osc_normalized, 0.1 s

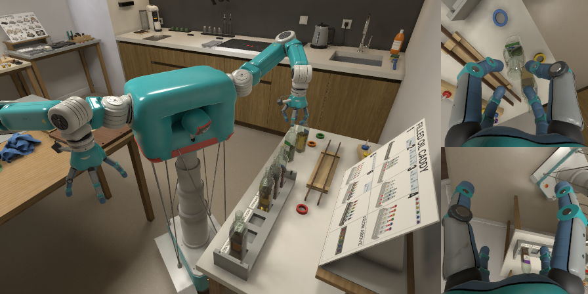R 331 -392 1140, 0 0 -100, 0 100 0, 126, tips 0 -73 123, 72 0 123, 0 72 123, -72 0 123. L 249 426 1063, 0 0 -100, -79 -61 0, 45, tips 0 29 123, 29 0 124, 0 -30 123, -29 0 123. Base. Camera 974 -359 1627, -72 40 -57, 50 87 -2

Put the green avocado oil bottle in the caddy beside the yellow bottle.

[0.000, 0.000, 0.000, 0.000, 0.000, 0.000, -1.00, 0.000, 0.000, 0.000, 0.000, 0.000, 0.000, 0.000, 0.000, 0.000, 0.000, 0.000, 0.000, 0.002, 0.001, -0.060, 0.000, 0.000, 0.000, 0.40, 0.000, -0.021, 0.000, -0.021, 0.000, 0.000, 0.000, 0.017, 0.000, 0.021, 0.000, 0.000, 0.000, 0.000, 0.000]
